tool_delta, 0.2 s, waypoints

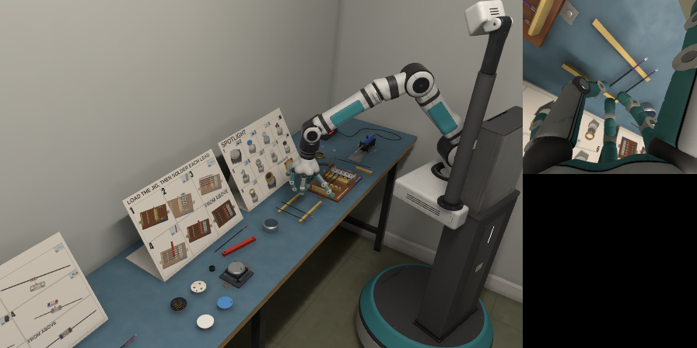R 175 1016 1489, -8 100 -6, -71 -10 -70, 19, tips 0 -16 146, 116 -38 125, 12 16 148, -10 14 148, -109 -35 131. Base. Camera 1105, 1 53 84, 100 -1 0

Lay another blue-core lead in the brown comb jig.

R501522514501502488500t500500500i500500500m500499500r500499500l499500499 B500500500
